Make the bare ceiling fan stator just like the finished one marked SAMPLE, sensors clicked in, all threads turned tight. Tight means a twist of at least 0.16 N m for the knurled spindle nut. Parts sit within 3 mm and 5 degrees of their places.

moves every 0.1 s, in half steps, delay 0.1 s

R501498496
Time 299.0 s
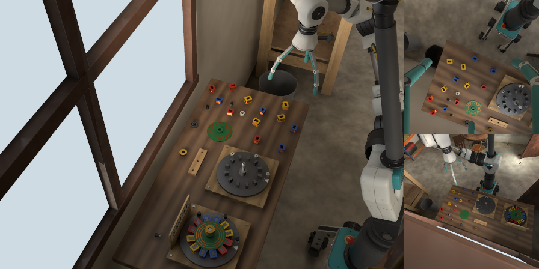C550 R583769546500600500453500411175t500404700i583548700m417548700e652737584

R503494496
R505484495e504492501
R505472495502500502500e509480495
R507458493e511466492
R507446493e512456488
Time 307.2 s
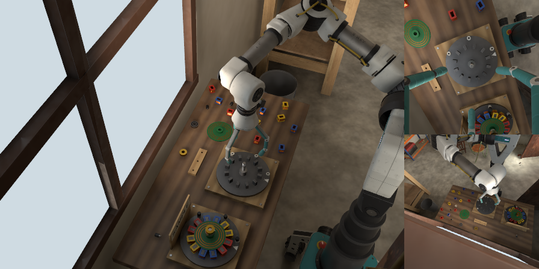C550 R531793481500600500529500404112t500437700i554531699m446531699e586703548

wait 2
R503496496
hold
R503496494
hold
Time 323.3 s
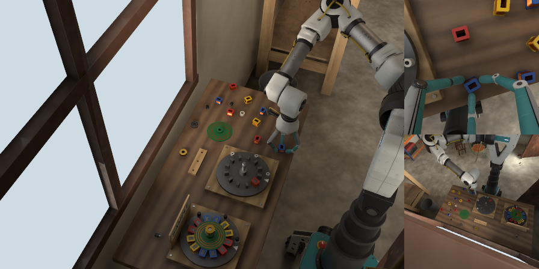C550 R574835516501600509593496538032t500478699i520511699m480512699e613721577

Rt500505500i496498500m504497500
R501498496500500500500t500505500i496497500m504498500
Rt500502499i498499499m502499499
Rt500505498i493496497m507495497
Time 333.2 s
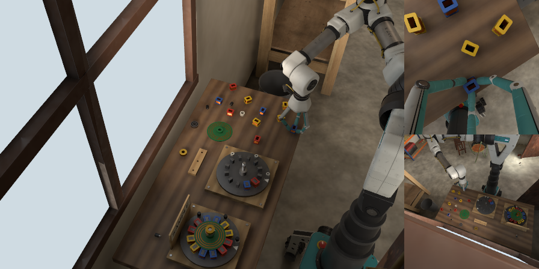C550 R590835541504600508600496509022t500482699i515509699m485509699e649726588

R496406489m510494497e527464498
R487376480i491494497e515450494
R464366454500498500500
R440376427t500508498i490494497m511493496
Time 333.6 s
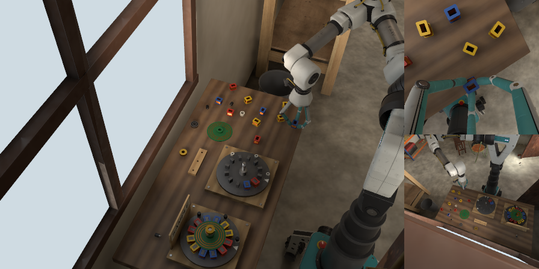C550 R589821540503600508600496509022t500482699i515509699m485509699e650720587

R416410399500496498500
R398444380e335450452
R388472368e321460437
R385488362500498500500
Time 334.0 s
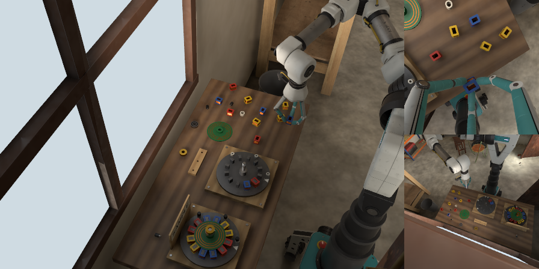C550 R577808526504600508599495511022t500482699i515509699m485509699e627711581

R383496362
R385498362500498502500
R383498362500496502500e355498400
R385498360
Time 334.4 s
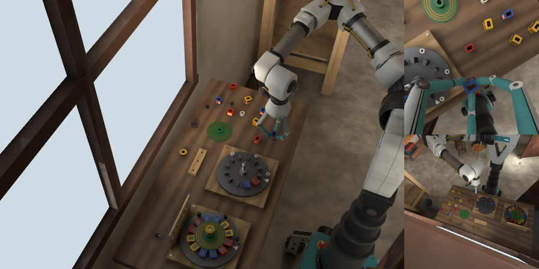C550 R561807508504600509599495511022t500482699i515509699m485509699e607709570

R385500362
R387504364498498502500
R395518373498498502500
R407532387
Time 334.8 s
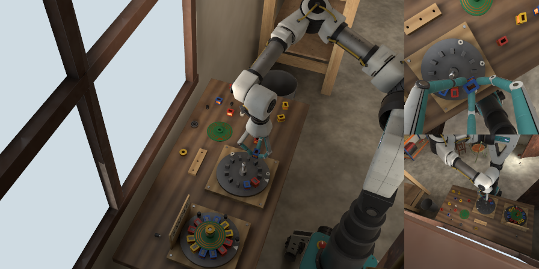C550 R541808485504600509599495513022t500482699i515509699m485509699e582711548

R432552413500498502500
R454564441
R475566466500498502500
R488556484
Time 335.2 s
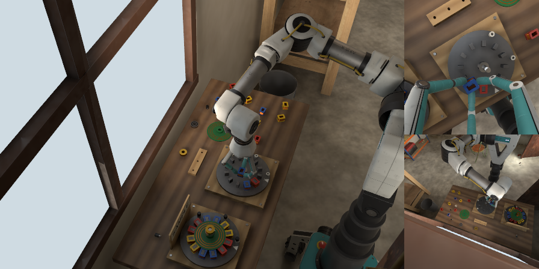C550 R530815472504600509599495514022t500482699i515509699m485509699e574718536

R497538493m510492496
hold
hold
hold
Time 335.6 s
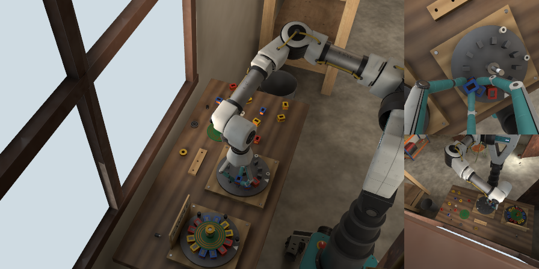C550 R529822471504600508599495514022t500482699i514509699m485508699e573721536

hold
hold
R500500498500502502500e500498500
R500502498e500498500
R500506498500504500500e498502498
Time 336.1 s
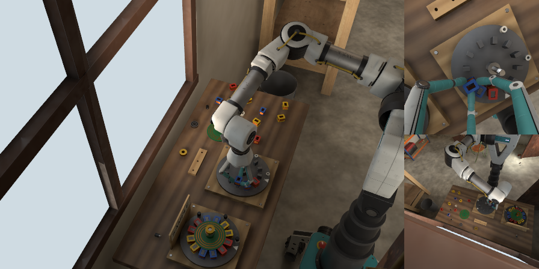C550 R529822471503600508599496514022t500482699i514508699m485508699e573721536

R500508498500502500500
R500512498
R500514498
R502516498
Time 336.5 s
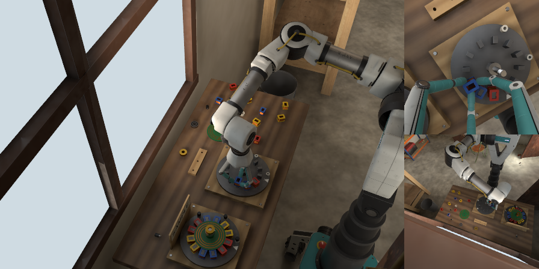C550 R529824471503600508599496513022t500482699i514509699m485508699e573721535

R500514498
R500514498
R501514496
R501514496
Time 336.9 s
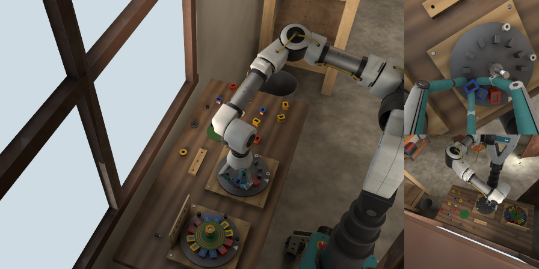C550 R529826471503600508599496513022t500482699i514509699m485508699e572723535

hold
R500506498
hold
hold
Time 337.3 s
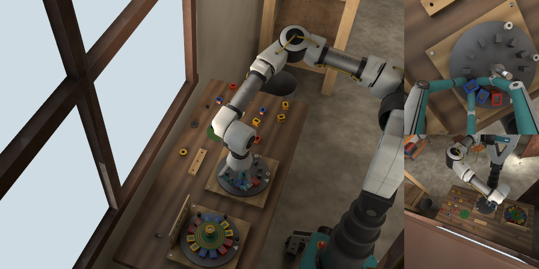C550 R529828471503600508599496513022t500482699i514509699m485508699e572724535

Ri491493497m511493496
hold
Rt500506498i493495498m508494497
R501498496t500502499i497499499m503498499
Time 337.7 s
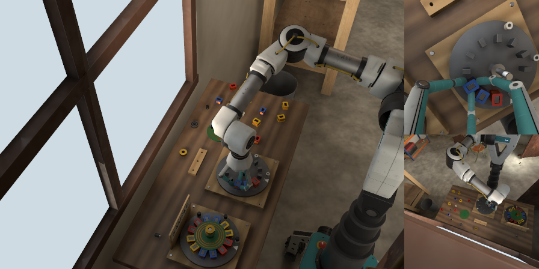C550 R529828471503600508599496513022t500482699i515508699m485508699e572724535

R501500496t500499500i500501500m499500500
Rt500499500i501501500m499500500
R501500496t500498500i501501500m498501500
Rt500498500i502501500
R501496496
R501474496t500501500m499500500
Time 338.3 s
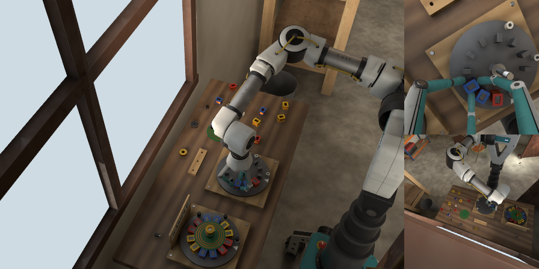C550 R529828471503600508599496513028t500479699i517510699m482510699e572724535

R502446502500498500500t500500501i502501500m499501500
R509414524498496500500m499501500
R518396553496494497500t500498500m499501500
R528406595494492497500t500499500
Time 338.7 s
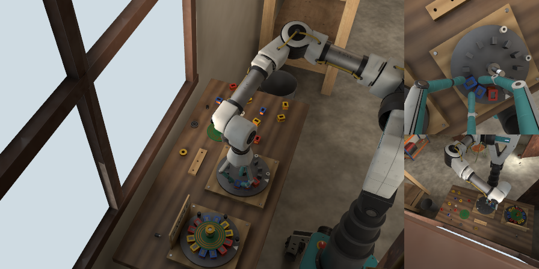C550 R530820472503600508599496514031t500479700i519511700m481511699e573721536

R540430629492490497500
R546460654492490497500e607482627
R551478665492490497500
R552490667492488497500
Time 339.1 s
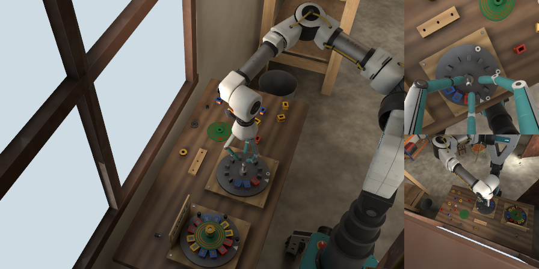C550 R535810491504600504598496519032t500478700i519511700m481511699e585715552

R554496670492488497500
R554498670494488497500
R554500670494490497500e629520586
R552504667494490499500e627522573
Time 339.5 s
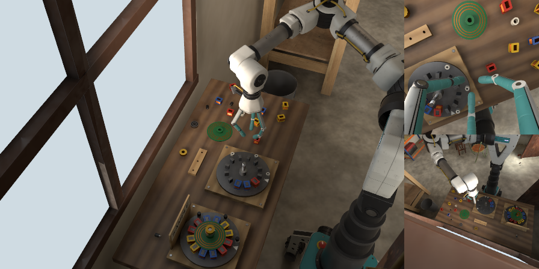C550 R543809520505600499596495526032t500478700i519511700m481511699e609717573

R551512665494490499500e622522562
R545534648494490499500
R538556625494490499500
R528574587
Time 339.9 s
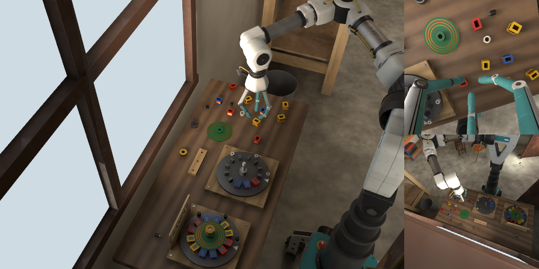C550 R550813544506600496595496531032t500478700i519511700m481511699e625721582

R516582553496494499500
R508574525
R505562509
R502538500
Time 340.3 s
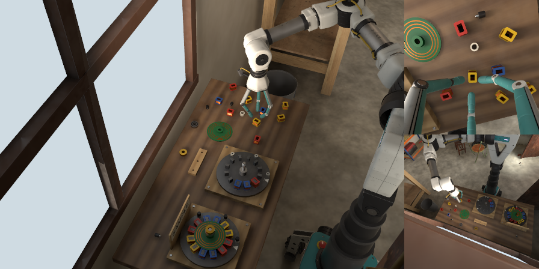C550 R552825551506600494594496534032t500478700i519511700m481511699e628727584

R502520498
R501506496502500500500
hold
hold
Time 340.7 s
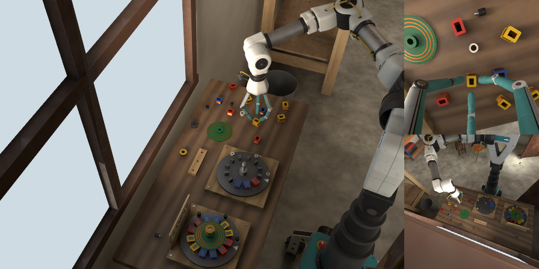C550 R552828551506600494594496534032t500478700i519511700m481511699e628728584

hold
R501510496500498500500t500497500i502501500m498502500
R503522496t500496500i503502500m497502500
R503532496t500497500
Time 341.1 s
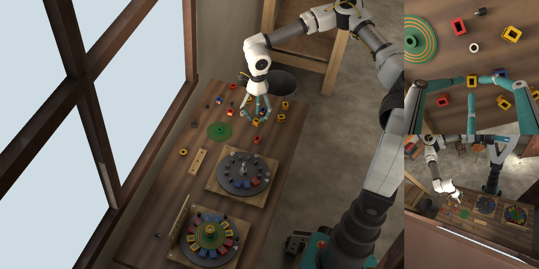C550 R552829551506600494594496534034t500476700i520512700m480512699e628729584

R503536496
R503526496
hold
hold
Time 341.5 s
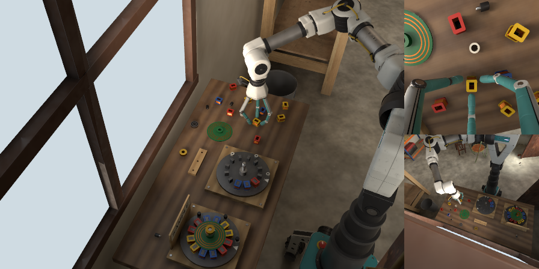C550 R553834551507600494594496535039t500474700i522513700m478513699e627731583

hold
hold
R500500498t500503500i498498500m502498500
R501500496500500498500t500505500i496497500m504497500
Rt500505500i496497500
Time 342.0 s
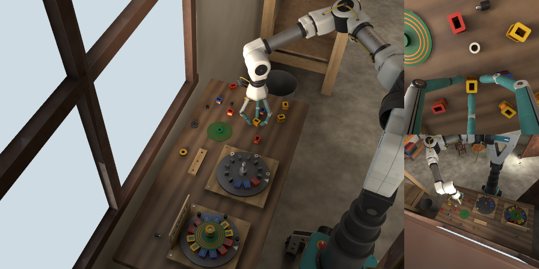C550 R553835551507600494594496535034t500477700i520512700m480511699e627732583

R501500496t500505500i495498500m504498500
Rt500505500i495498500m504498500
Rt500505500i495497500m504498500
Rt500502499i498498499m502499499
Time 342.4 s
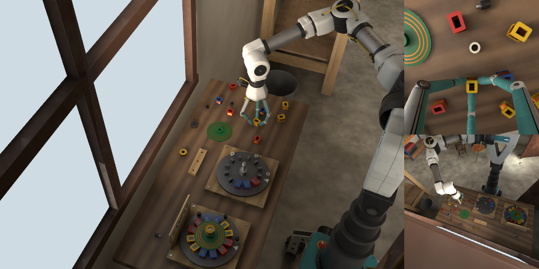C550 R553835551507600494594495535025t500482700i516510700m483510700e626732583

Rt500505498i493495497m507496497
Rt500509496i488492495m512493495
R500494498t500510497m512493496
R500472498500496500500
R501442496500488502500i488492496e508470501
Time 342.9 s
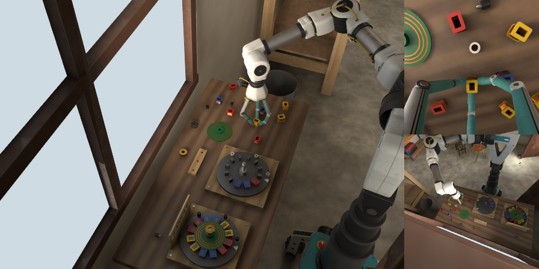C550 R553835551507600494594495535022t500483699i515509699m485509699e626732583

R497402490502472502500m510494497e512456502
R492372475502456502500e503446496
R478366442502444502500e478442485
R465376408500436502500
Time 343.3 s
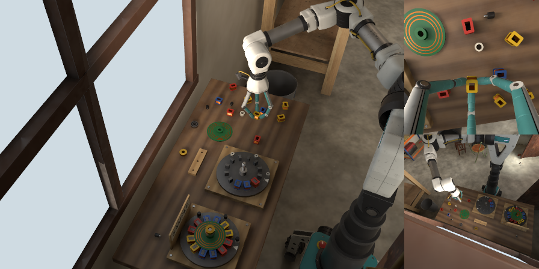C550 R551818548507600496586496551022t500483699i515509699m485509699e626724583

R452412372502432500500
R441446348502430500500
R435474335502430500500
R434488331500430500500e372494423
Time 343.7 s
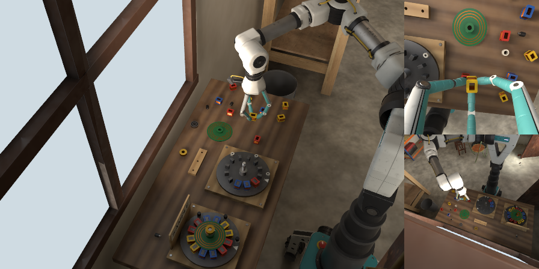C550 R545808531507600499566496575022t500483699i515509699m485509699e617719578

R434496329500430500500e372494410
R434498329500430500500
R435500327500430500500
R436502329498430498500
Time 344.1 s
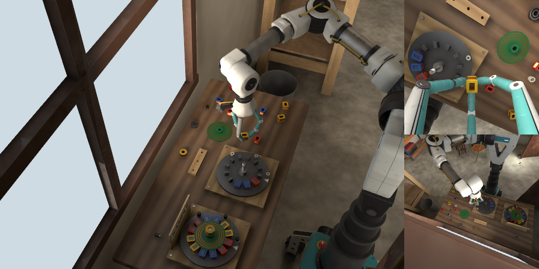C550 R535807506508600502534495594022t500483699i515509699m485509699e596717565

R441516340498434498500
R448532359500440498500
R461552393500450500500
R475564426500460500500
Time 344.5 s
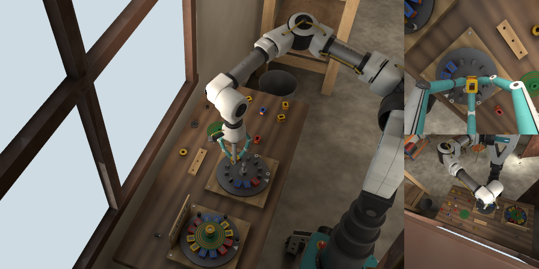C550 R526810483508600505500495600022t500483699i515509699m485509699e579720546

R486566458500474500500
R495558479
R499538492
R501522496498498502500
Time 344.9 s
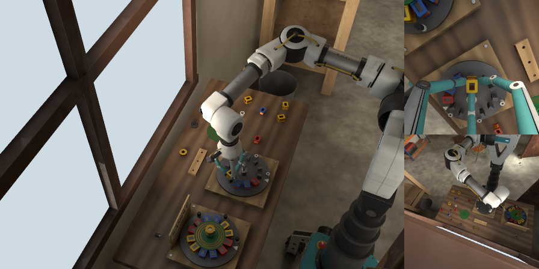C550 R523821476508600506486495599022t500483699i515509699m485509699e573727538

hold
hold
hold
Ri488491495m511495496
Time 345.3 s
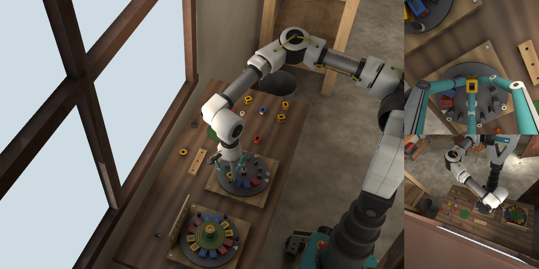C550 R523822476507600505485496599022t500483699i515509699m485509699e573728538

hold
R501498496
R501500496
R501504494502500500500
